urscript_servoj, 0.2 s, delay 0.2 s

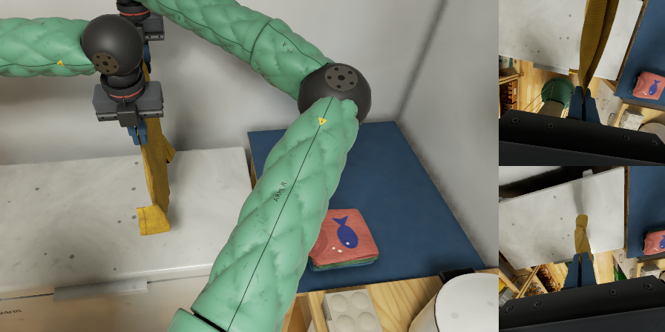R joints 107 32 -92 85 -72 102 -132, 846 -131 448, -10 -1 -99, 10 -100 0, 3. L joints 107 14 -83 109 -78 96 101, 600 -157 447, 12 1 -99, 10 -100 0, 3. Torso joints 746. Camera 49 -334 945, 69 -5 -73, -4 -100 3
servoj([1.8639, 0.5611, -1.6005, 1.4776, -1.2652, 1.7850, -2.2983]) # right
rq_move(249) # right
servoj([1.8637, 0.2498, -1.4466, 1.8996, -1.3659, 1.6831, 1.7678]) # left
rq_move(249) # left
set_torso([0.746])

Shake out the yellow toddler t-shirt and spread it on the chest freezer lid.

servoj([1.8640, 0.5604, -1.6006, 1.4773, -1.2653, 1.7857, -2.2997]) # right
rq_move(255) # right
servoj([1.8642, 0.2498, -1.4469, 1.8996, -1.3655, 1.6844, 1.7662]) # left
rq_move(255) # left
